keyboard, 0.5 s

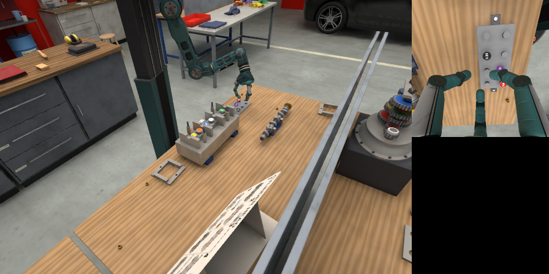R 190 697 1181, 0 100 0, -35 0 94, 41, tips 0 -29 153, 25 14 152, -25 15 152. Base. Camera 799, -4 65 76, 100 6 0

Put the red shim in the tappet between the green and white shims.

> a14 f25 w70 e1 x1
